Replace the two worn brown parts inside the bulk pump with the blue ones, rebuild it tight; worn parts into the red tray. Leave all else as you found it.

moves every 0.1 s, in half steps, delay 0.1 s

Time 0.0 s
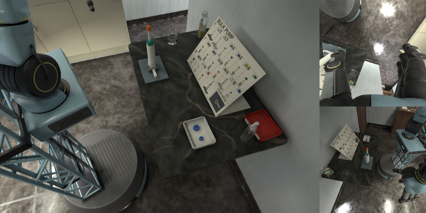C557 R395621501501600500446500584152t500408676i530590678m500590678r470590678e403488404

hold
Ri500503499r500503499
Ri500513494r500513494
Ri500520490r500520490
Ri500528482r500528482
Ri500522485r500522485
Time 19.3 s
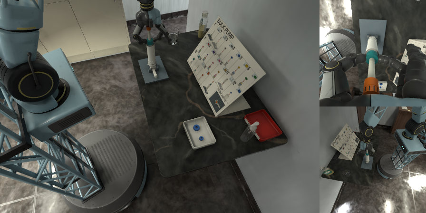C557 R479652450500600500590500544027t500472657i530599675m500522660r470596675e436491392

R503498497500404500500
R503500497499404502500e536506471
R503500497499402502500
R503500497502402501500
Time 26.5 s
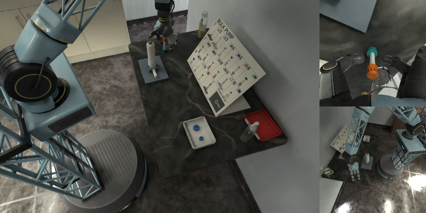C557 R497686492499600502441497581043t500466658i530623658m500532660r470625657e475532415

R495386496499502502500t500503500m500498500e481438452
R492398482499510502500t500506500i500502498m500494500
R486412464499522502500m500491500
R476426442499534502500t500505500m500495500
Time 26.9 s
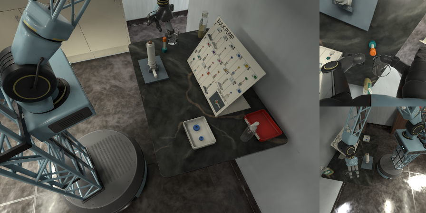C557 R495664488499600502448497585034t500470658i530622659m500527660r470625657e468518404

R469434426497544500500m500495500
R469438420497548500500t500503500m500496500
R469442426497544503500
R476456439497536503500t500503500
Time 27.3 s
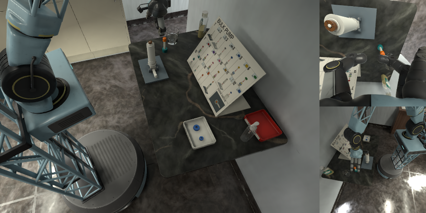C557 R488650471500600502479498598025t500473658i530622659m500522660r470625657e455501393

R483468456496526502500t500500499m500498499
R485478466497520500500t500502499i500501499m500496498r500498502
R486482464499520502500t500502500i500503498m500501500r500499500
R486486461499522502500t500501500m500499500
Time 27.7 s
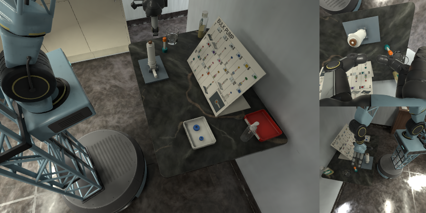C557 R485645463500600501497499600021t500475657i530622660m500519659r470623658e447495387

R484492457497526500500t500502500m500502501r500502498
R479496450497530500500
R478502446500532500500
R484512460500522500500t500501500
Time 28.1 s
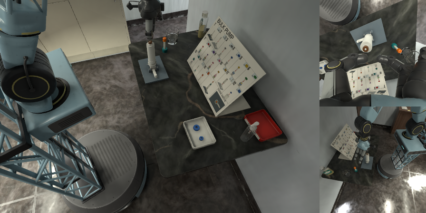C557 R481644452500600501520499598021t500476658i530624657m500520660r470622659e440490383

R493522483497510500500
R500516497
R500506500
hold
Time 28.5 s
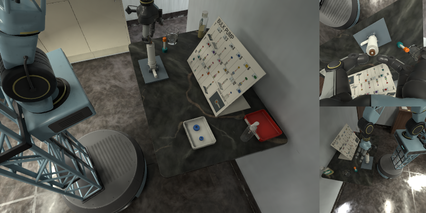C557 R480647450500600500524500597021t500477658i530625657m500521660r470623659e441490384

R500500500
hold
hold
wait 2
R497508500
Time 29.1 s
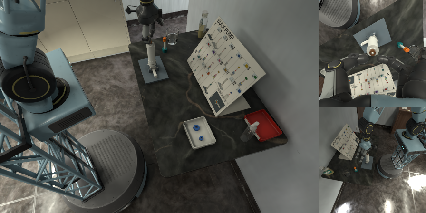C557 R480647450500600500524500597021t500477658i530625657m500521660r470623659e441490384

R496518502
R496522502
R497520500
R498512499
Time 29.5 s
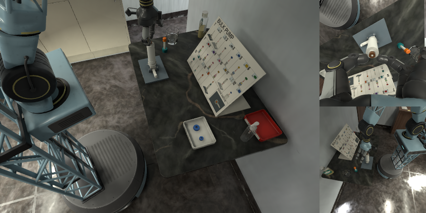C557 R479650450500600499524501597021t500477658i530625657m500521660r470623659e442492386

hold
hold
Rt500501500m500498500r500502498
Rt500505500m500495500
hold
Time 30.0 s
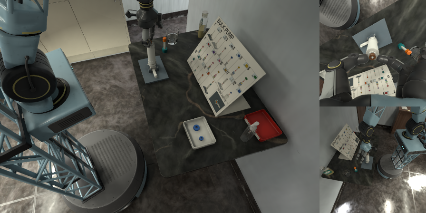C557 R479651450500600500524500597020t500477658i530625657m500520660r470622659e443492387

Rm500495500
Rt500504500m500495500
Rt500499500m500499500
Rt500500499i500498502m500497498r500501499
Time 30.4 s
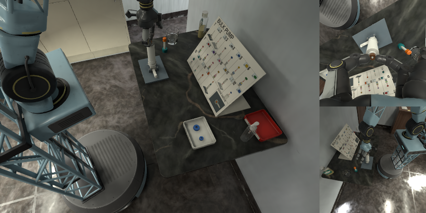C557 R479651450500600500524500597012t500481658i530625657m500516661r470622660e443492387

Rt500502498i500493506m500494496r500497502
Rm500495497r500493506
Rt500504498i500492506m500494497r500492506
Ri500492506m500494498r500494504
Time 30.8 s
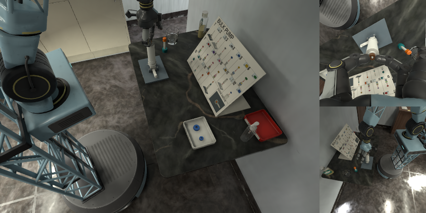C557 R479651450500600500524500597012t500480658i530619662m500515660r470615665e443492387

Ri500492506r500495503
Ri500492505r500493504
R500498500i500492505r500492505
R500484500i500492505r500492505
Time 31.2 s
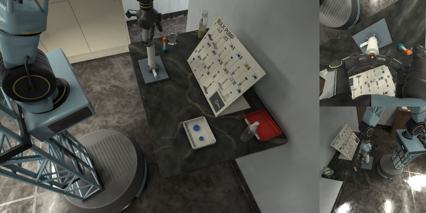C557 R479651450500600500524500597011t500480658i530609669m500515660r470607670e443492387

R503464497500502500500i500492505r500493504
R516448488500508500500i500492505r500496502
R535444472500518500500
R562454450500534500500t500504498i500496502m500494497r500498501
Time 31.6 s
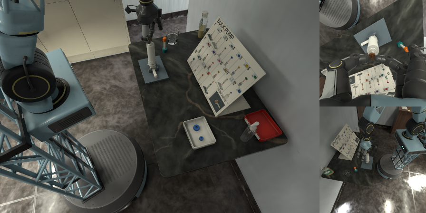C557 R483641447500600500531500595011t500481658i530599675m500515660r470600675e438488381

R580466435500546500500
R593472427500550500500
R594474425498550499500
R591472425498550499500i500499500r500499500
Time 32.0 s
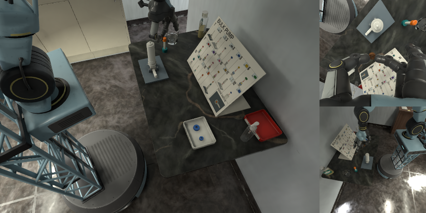C557 R499635433500600500559500581011t500481658i530597676m500515660r470598675e438487374

R591472428498550499500
R593472427497550497500
R593474427497550497500i500499500r500497501
R591474426498550499500
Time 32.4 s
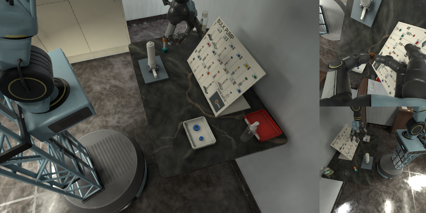C557 R519629417501600498585500553011t500481658i530596676m500515660r470597675e442487371

R589474429498548499500
R575478441498540496500
R558484455498530496500
R547492461500526497500
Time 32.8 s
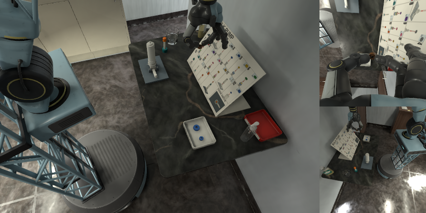C557 R536624402501600497598499521011t500481658i530595676m500515660r470595676e447490369

R550496461500526497500
R567498447498536499500
R583500435498546499500
R594502425500550497500
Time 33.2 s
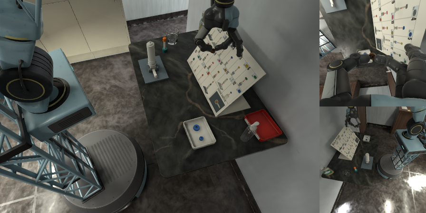C557 R549623392501600497600499496011t500481658i530595676m500515660r470595676e455494369

R594500423501550496500e556534488
R592502424500552494500e557538489
R594508425498552496500
R595516427498550496500
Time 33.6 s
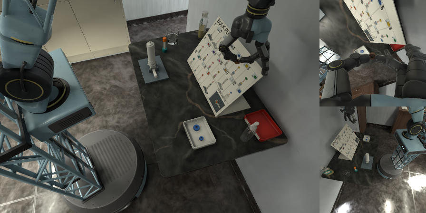C557 R570624374502600496590496458011t500481658i530595676m500515660r470595676e468503367

R593522427500548494500
R583528432500546494500
R571528443501540496500
R554526459501528496500
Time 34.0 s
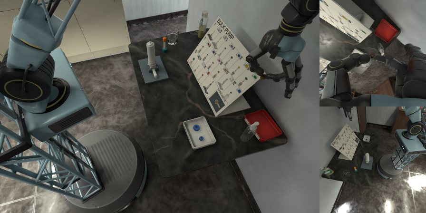C557 R589629359502600495569495428011t500481658i530595676m500515660r470595676e482516365

R538528469498520496500
R531550477498516496500
R531578477500516497500
R528600477501514498500
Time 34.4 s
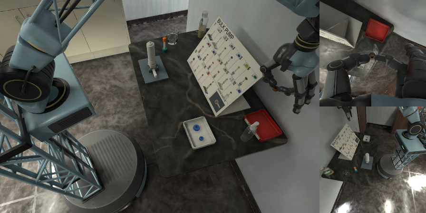C557 R598638352503600494557494418011t500481658i530595676m500515660r470595676e491525364

R523602483500512497500
R511580494
R503550500500502497500
R498520499
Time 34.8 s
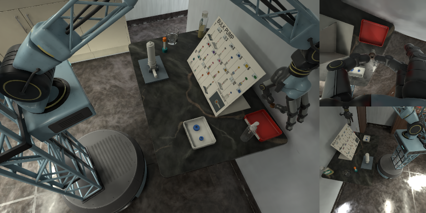C557 R602658349503600494550493414011t500481658i530595676m500515660r470595676e497535364

R498506499
hold
hold
hold
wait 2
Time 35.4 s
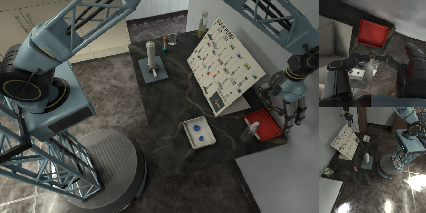C557 R602659349504600494550493414011t500481658i530595676m500515660r470595676e497535364

R504514501500500497500
R510534501502500494500
R519566503506500487500
R528590501509500481500
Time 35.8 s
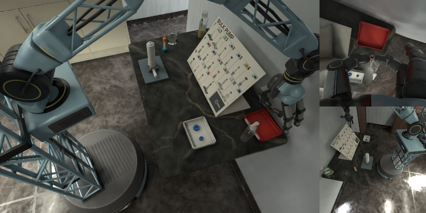C557 R604667349509600496550492414011t500481658i530595676m500515660r470595676e499538363

R530608499508500478500
R530612499508498478500
R521602500506500484500
R511586499504500490500
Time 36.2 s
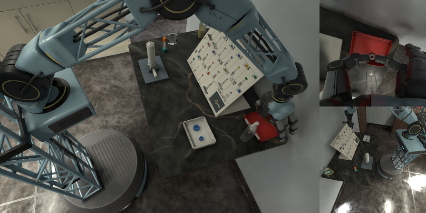C557 R610690349521598502550491414011t500481658i530595676m500515660r470595676e505549358

R503558500
R500532500t500503499m500495498
R500512500t500501499m500498499
Rt500499500m500501500
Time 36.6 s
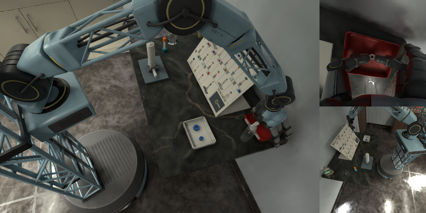C557 R611699350524597502550490414011t500481658i530595676m500514660r470595676e508555357

hold
Rt500498500m500502500
Rt500497500i500511494m500504500r500511494
Rt500499500i500517491r500519489
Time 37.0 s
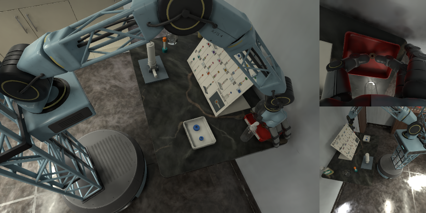C557 R611699349524597502550490414014t500479658i530597675m500516660r470596675e508555357

Ri500517490r500521488
Ri500515490r500518488
Ri500513490r500512491
Rr500508494
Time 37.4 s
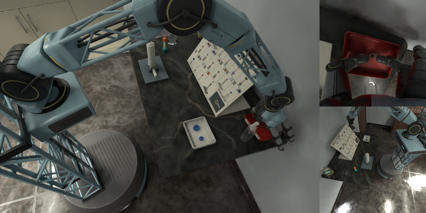C557 R611699349524597502550490414017t500479658i530617663m500519660r470620661e508555357

Ri500507495r500505496
Ri500504497
R500496500i500502498
R500476500
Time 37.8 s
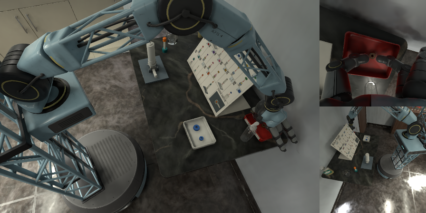C557 R611699349524597502550490414017t500479658i530623659m500519660r470624658e508554357

R497450500i500503497
R490418499499500507500
R480398499500500516500i500505496
R474388499497500521500i500505496
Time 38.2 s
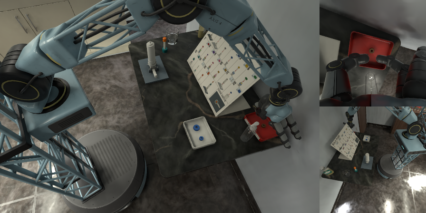C557 R609683349519598502550492414017t500479658i530622660m500519660r470624657e503545358

R470386498496500526500
R473384500499500526500i500501499e479462500
R476382497499500523500i500501499e481464494
R485380495498500514500
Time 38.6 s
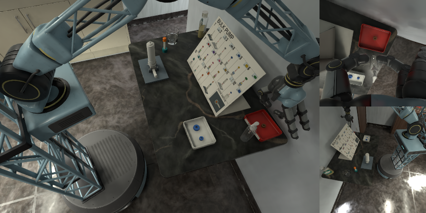C557 R602657349503600501550499413017t500479658i530624658m500519660r470624657e498535359

R493384502t500499500m500502500
R493398505t500495500m500505500
R491418508500502503500t500492500m500508500
R483442514500504503500t500489500m500510500
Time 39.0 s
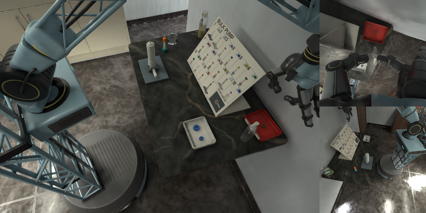C557 R600634350501600500549500413027t500474658i530624658m500524660r470624657e492526359

R472464523500506503500t500488501m500512499
R454474537500512500500m500509500
R441478547500516500500t500494501m500505500
R445482542499512502500
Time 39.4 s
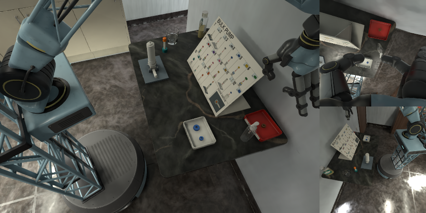C557 R591629357501600500542500409046t500465658i530624658m500534660r470624657e483516364

R457490534500510503500t500499500
R452498540500514503500
R437498548500516500500t500500499
R434498551500516500500
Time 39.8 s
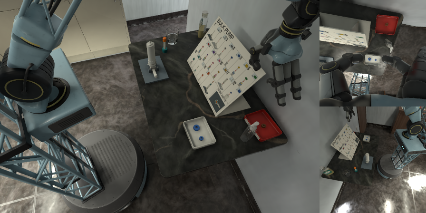C557 R580627366501600500532500405047t500463658i530624658m500534660r470624657e474508370

R444500544500514503500
R454504537500512503500
R453506539500512500500
R435508550500516500500
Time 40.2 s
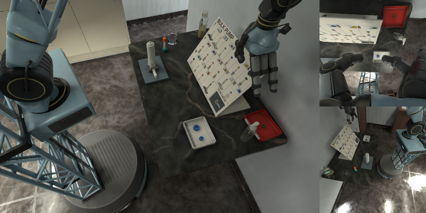C557 R569628375501600500522500402047t500463658i530624658m500534660r470624657e466503374

R419512562499520502500
R411514571499522502500
R409514574502524501500
R407514573502524501500
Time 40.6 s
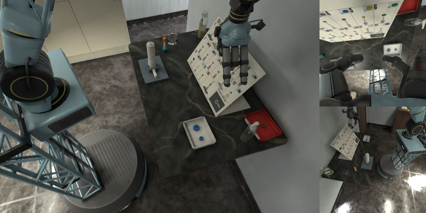C557 R550631391501600500505500400047t500463658i530624658m500534660r470624657e454496381

R407514573499522502500
R407514573499522502500
R407516573500524503500
R407514573500524503500
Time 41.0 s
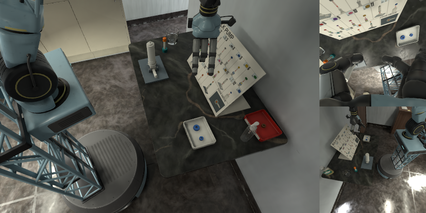C557 R530634407501600500487500401047t500463658i530624658m500534660r470624657e442492387

R407514573499524502500
R407514573500524500500e453488515
R407516573502522501500
R407514573500522503500
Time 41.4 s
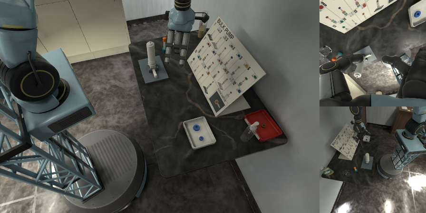C557 R510637423501600500469500405047t500463658i530624658m500534660r470624657e431489391

R406514575499524502500
R406514575500524500500
R409516572502522501500
R417516565502520501500
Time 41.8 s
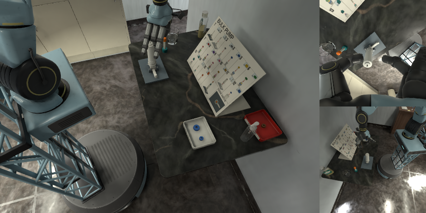C557 R489641440501600500452500412047t500463658i530624658m500534660r470624657e421488397

R429520555502518501500
R456526536502512501500
R481528516
R496520505
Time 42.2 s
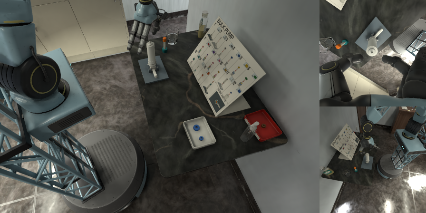C557 R479646448501600500444500417047t500463658i530624658m500534660r470624657e417490403

hold
R498500499500500500500
hold
hold
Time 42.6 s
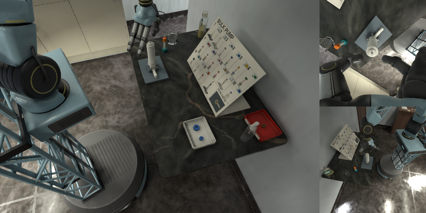C557 R479647449501600500444500417047t500463658i530624658m500534660r470624657e417490404

hold
hold
R500510500
R500524500
R500542500
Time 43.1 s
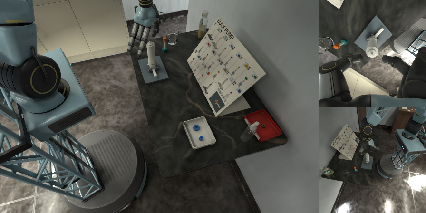C557 R479649449500600500444500417047t500463658i530624658m500534660r470624657e418491405

R501552498
R501544498
R502528501
R500514500
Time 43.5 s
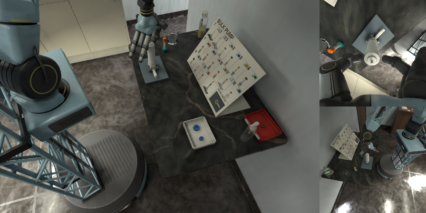C557 R479659449500600500444500417047t500463658i530624658m500534660r470624657e422495411

hold
hold
Rt500501500i500501499m500498500
Rt500504500m500495500
hold
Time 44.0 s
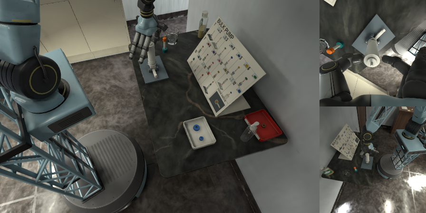C557 R479659448500600500444500417046t500464658i530623658m500533660r470624657e423495411

Rm500495500
Rm500495500
Rm500495500
Rt500503499m500496498
Rt500510497i500499501m500487494r500497502
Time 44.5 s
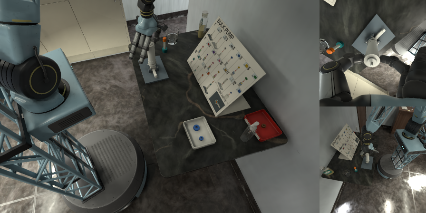C557 R479659448500600500444500417036t500467658i530622659m500527660r470624658e423495411

Rt500516493i500495504m500478488r500493506
Rt500517493i500491507m500475487r500492506
Rt500518493i500491507m500474487r500492506
Ri500492506r500492506
Ri500492505r500492505
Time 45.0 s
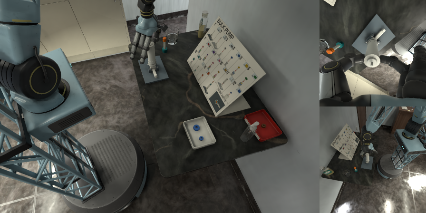C557 R479659449500600500444500417034t500469658i530613667m500526659r470614665e423495411

Ri500492505r500492505
Ri500493504r500492505
R498498499500492500500i500493504r500492505
R500498500500456500500i500494503r500492505
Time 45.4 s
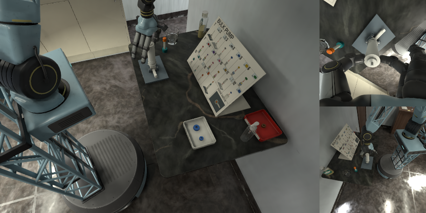C557 R479659449500600500446500416034t500469658i530604672m500526660r470604672e423495411

R500498500500418500500i500494503r500493504
R498498499500398500500
R498498499500394500500t500517492i500495502e537494466
R500498497500394500500
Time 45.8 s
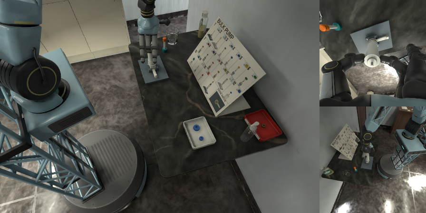C557 R479659449500600500512500401034t500469658i530598675m500526660r470598675e430494405

R500498497500394500500
R500498497500394500500
R500498497500396500500
R500498497500396500500
